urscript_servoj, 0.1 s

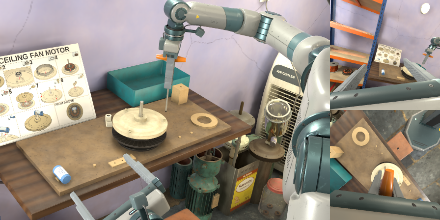R joints 76 66 -69 105 -93 99 -153, 554 -444 250, 0 0 -100, -18 98 0, 23. L joints -6 20 16 144 -114 58 4, 502 201 307, 77 -63 -8, -55 -72 43, 128. Torso joints 760. Base. Camera 190 914 920, 23 -85 -48, -95 -31 10
servoj([1.3258, 1.1591, -1.2024, 1.8363, -1.6295, 1.7291, -2.6663]) # right
rq_move(209) # right
servoj([-0.1098, 0.3513, 0.2753, 2.5140, -1.9847, 1.0157, 0.0667]) # left
rq_move(0) # left
set_torso([0.760])
set_base([0.000, 0.000, 0.0000])

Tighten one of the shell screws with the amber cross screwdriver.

servoj([1.3220, 1.1592, -1.2018, 1.8353, -1.6312, 1.7266, -2.5886]) # right
rq_move(235) # right
set_base([0.000, 0.000, 0.0001])
